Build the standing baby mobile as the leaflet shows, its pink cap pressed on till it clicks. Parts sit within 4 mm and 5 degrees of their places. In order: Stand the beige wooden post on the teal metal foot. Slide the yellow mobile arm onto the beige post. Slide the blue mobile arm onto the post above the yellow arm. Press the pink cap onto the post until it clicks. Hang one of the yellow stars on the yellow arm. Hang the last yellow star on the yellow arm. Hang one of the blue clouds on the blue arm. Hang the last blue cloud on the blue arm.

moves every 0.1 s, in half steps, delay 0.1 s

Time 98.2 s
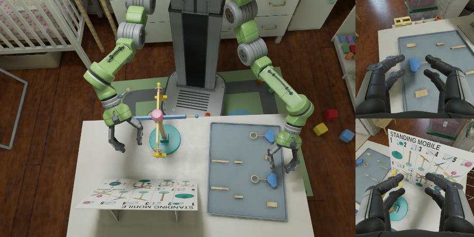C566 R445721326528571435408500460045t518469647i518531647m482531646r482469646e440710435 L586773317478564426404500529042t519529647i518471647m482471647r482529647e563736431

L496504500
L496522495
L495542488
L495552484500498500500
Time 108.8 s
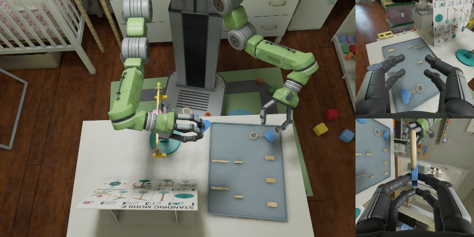C566 R505708331595531491532407516006t519489646i518511646m482507644r482496644e447704413 L576747351455552427414497551042t519529647i518471647m482471647r482530646e555737453

R473494508512504500500 L566598575513472489500
R458488509528508499500 L555602574515472490500
R450486507551516498500 L533596548513480493500
R448488503571522500500 L514584517507488495500
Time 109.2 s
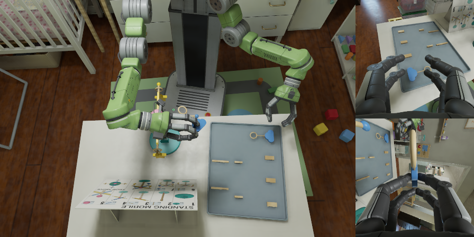C566 R500707332594532492532406506006t519489646i518511646m482507644r482496644e445703413 L589766364472561426406499534042t519529647i518471647m482471647r482529646e548739461

R436488501582528504500 L504558500505492496500
R417484502586532511500 L499530497
R394484506583536518500
R373486508580540525500 Le504508497
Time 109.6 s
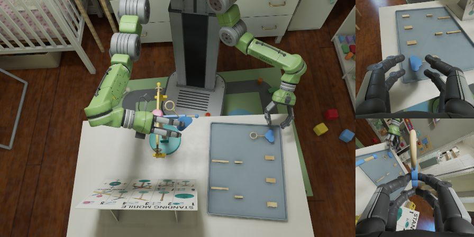C566 R485704332592539493530420448006t519489646i518511646m482507644r482496644e439696412 L591779365478564427404500529042t519529647i518471647m482471647r482529646e546741462

R365508505570544530500e452434492
R366534499562544532500e453448490 L499500502e504504497
R378566494550542530500
R391590490538538526500
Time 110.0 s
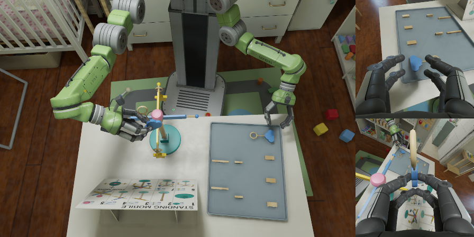C566 R457706332579560492518465408006t519489646i518511646m482507644r482496644e428683410 L591778366478564427404500528042t519529647i518471647m482471647r482529646e546741462

R405610486527534522500
R416622486519532520500
R425628486514530519500
R430628487510530519500
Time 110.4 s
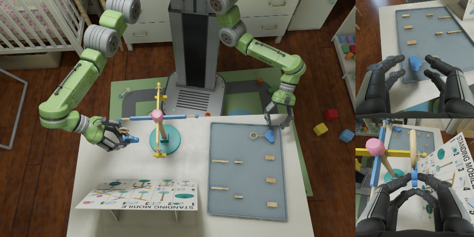C566 R435728329567574489496489401006t519489646i518511646m482507644r482496644e421685409 L591779365478564427404500528042t519529647i518471647m482471647r482529646e546742462

R439616491506528517500
R448598494506526515500
R455586496504524514500i501478489e489494499
R464568499500522512500e495520509
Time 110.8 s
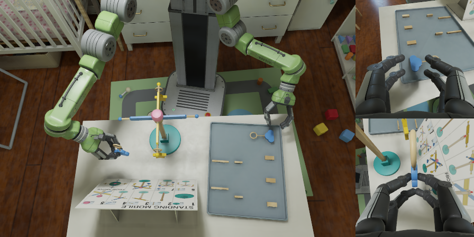C566 R421752327555582483477495403006t519489646i518511646m482507644r482496644e417689408 L591778365478564427404500528042t519529647i518471647m482471647r482529646e546742462

R477544508500520509500
R486528517501520507500
R489522519499520506500
R488518518499518506500
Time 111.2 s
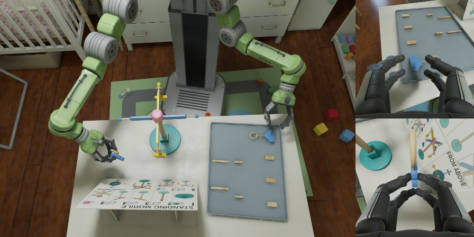C566 R415763328547585476462495407006t519489646i518511646m482507644r482496644e418698413 L591779365478564427404500528042t519529647i518471647m482471647r482529646e546742463

R489518517500518504500
R487520516500518504500
R487522516502518505500
R492510527500524504500
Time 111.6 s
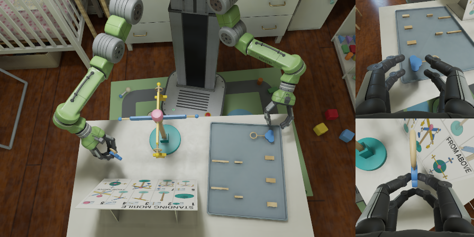C566 R412767332540587470450493414006t519489646i518511646m482507644r482496644e420708420 L591778366478564427404500528042t519529647i518471647m482471647r482529646e546742462

R501488553498536504500
R507470575495546504500
R512456586495554502500
R523440599493566496500 L503500504
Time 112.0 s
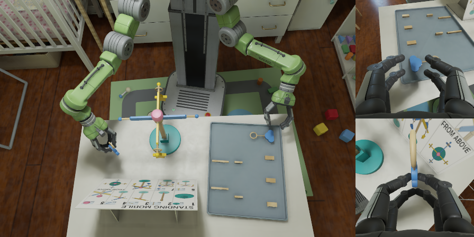C566 R411765341528588460430490429006t519489646i518511646m482507644r482496644e427721435 L590779365478564427404500528042t519529647i518471647m482471647r482529646e546742462

R531434601490574490500
R532444584487580482500
R533466557487574477500
R539492524491548484500
